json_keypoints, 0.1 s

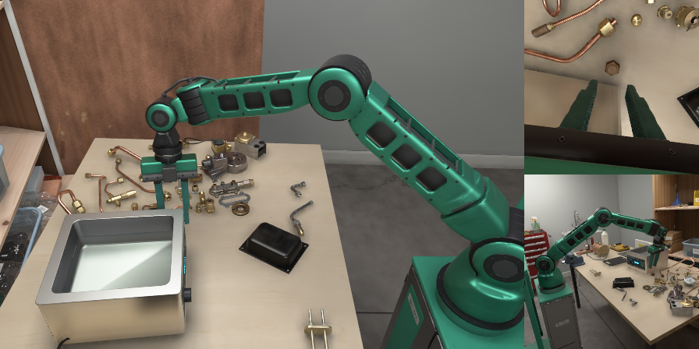R 956 -263 81, -5 25 -97, -98 -18 0, 45. Camera 774 502 830, -3 -79 -62, -100 1 4
{"arm": {"points": [962.1, -293.5, 196.5, 988.5, -257.5, 80.5, 924.4, -269.0, 80.6]}}

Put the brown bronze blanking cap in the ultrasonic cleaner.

{"arm": {"points": [963.4, -292.8, 181.3, 990.0, -257.0, 65.3, 925.8, -267.9, 65.4]}}
